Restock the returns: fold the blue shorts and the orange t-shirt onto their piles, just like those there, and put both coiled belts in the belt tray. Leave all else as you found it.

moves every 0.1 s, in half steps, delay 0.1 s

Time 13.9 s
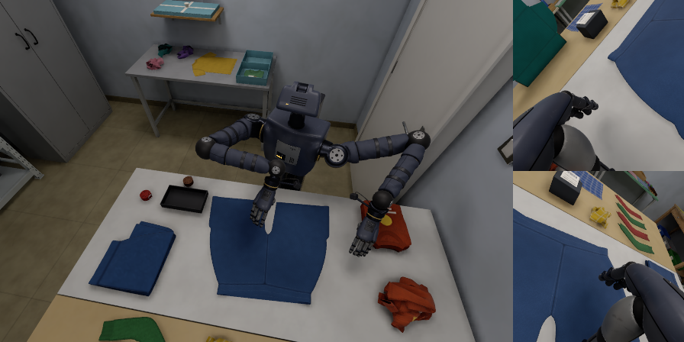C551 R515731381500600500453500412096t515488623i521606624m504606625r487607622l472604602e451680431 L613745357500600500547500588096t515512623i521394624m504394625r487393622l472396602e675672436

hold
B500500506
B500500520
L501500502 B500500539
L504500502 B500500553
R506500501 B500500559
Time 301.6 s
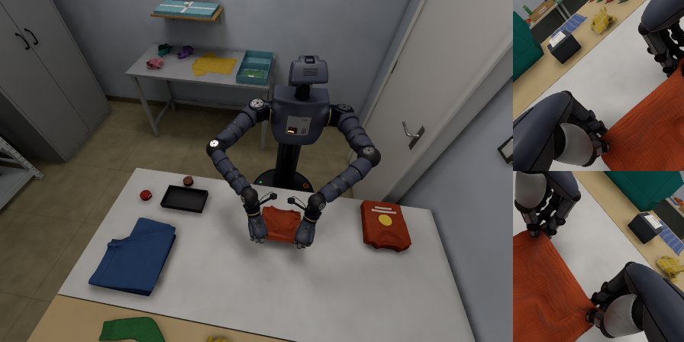C551 R512754366508600502530500405001t517536625i522553626m503551626r487547622l472549609e455705455 L550754360492600502535501594002t515464625i521447627m502448626r487453621l472452609e627687427

R502444523490500497500 L504442522491498504500
R504444525490498497500m502489494e474478522 L504444522491498504500
R505444524489498496500e476476521 L504446522491498502500
R502446523492498496500 L504444522491498502500
R501446524492498496500 L502444523491498504500e521464514
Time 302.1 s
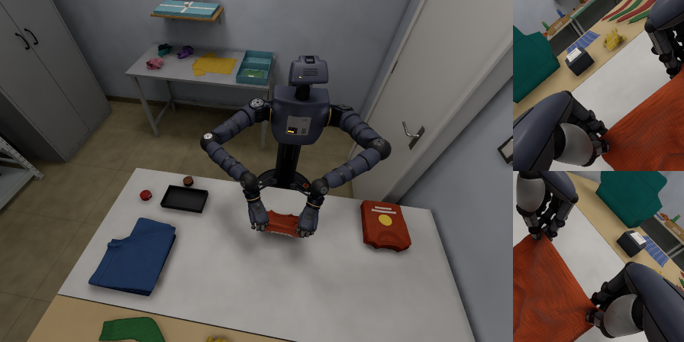C551 R513739372511599492531489406001t517536625i522553626m502551626r487547622l472549609e448700460 L551739366489599493533511594002t515464625i521446627m502448627r487453621l472452609e634678430

R504444525492496496500 L505446524492498503500
R504444525490496497500 L506446525492498503500
R504454522493498498500 L504454522492496503500
R502466516496498498500 L503466518494498502500
R500480510497498500500 L502480509
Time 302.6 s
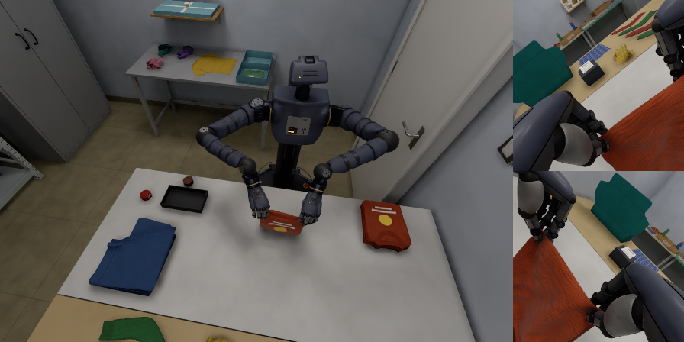C551 R514724379514598484533481408001t517536625i522553626m502551626r487547622l472549609e443696465 L552724372486598484530519593002t515464625i521446627m502448627r487453621l472452609e640669434

hold
L500500500500498500500
hold
hold
hold
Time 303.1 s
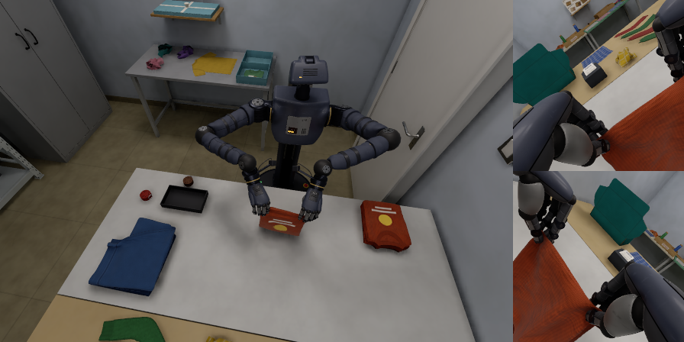C551 R514722380514598483533479408001t517536625i522553626m502551626r487547622l472549609e442695466 L552722373486598483530521593002t515464625i521446627m502447627r487453621l472452609e641668434

hold
hold
hold
hold
hold
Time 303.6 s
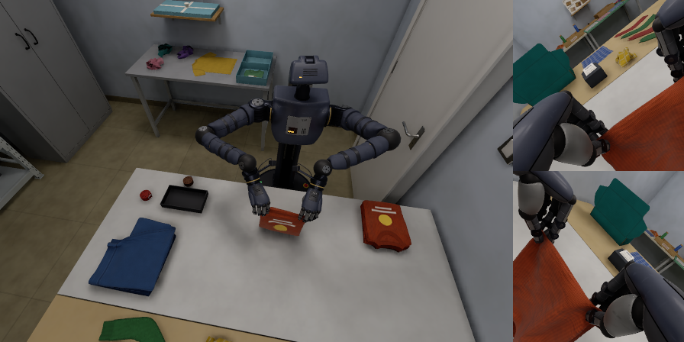C551 R514722380514598483534480408001t517536625i522553626m502551626r487547622l472549609e442695466 L552722373486598483530521593002t515464625i521446627m502447627r487454621l472452609e641668434

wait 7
R500498500 L500498500
R500490500e500490500 L500490500e498486501
R500476500e500476500 L500476500e498472501
R500462500e500462500 L501460502e501460502
R501450502e500454500 L501450502e501456502
R501448502e500454500 L501448502e501454502
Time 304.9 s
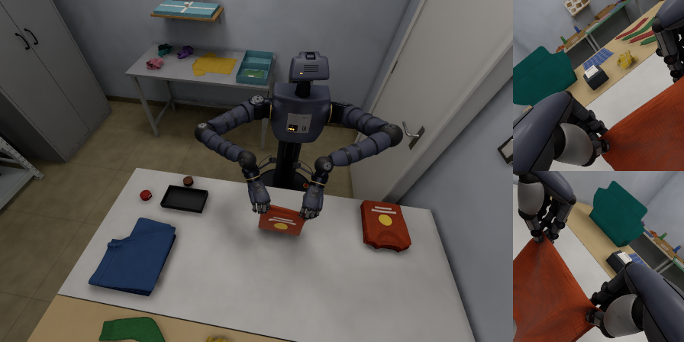C551 R514716379514598483534479408001t517536625i522553626m502551626r487547622l472549609e442690466 L552716373486598483530521593002t515464625i521446627m502447627r487454621l472452609e641663435

R500454500e500456500 L500452500e500456500
R498454501e498456501 L500454500e500456500
R498458501e498458501 L500458500e500458500
R500458500e498460501 L501458502e500458500
R500462500e500460500 L501462502e500460500
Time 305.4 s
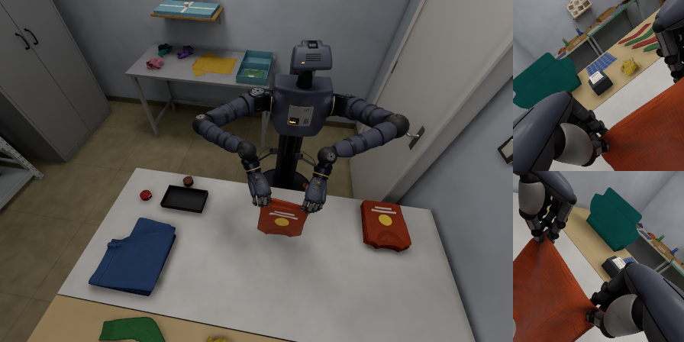C551 R514703380514598483534480408001t517536625i522553626m502551626r487547622l472549609e442678466 L552703373486598483530521593002t515464625i521446627m502447627r487454621l472452609e641651435

R500470500e498464501 L502472499e499464498
R500486500e500478500 L500488500
L500498500
hold
hold
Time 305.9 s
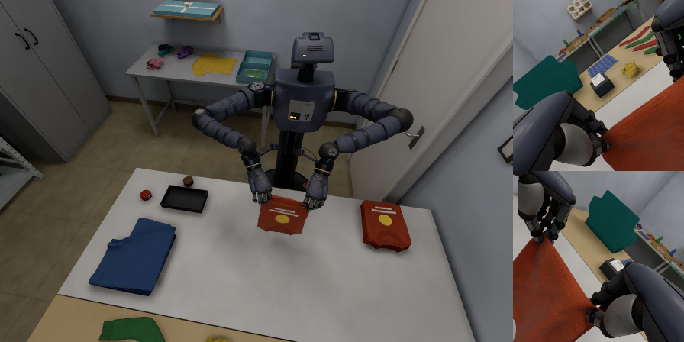C551 R514698380514598483534480408001t517536625i522553626m502551626r487547622l472549609e442671466 L552698373486598483530521593002t515464625i521446627m502447627r487454621l472452609e641644434

hold
hold
hold
hold
hold
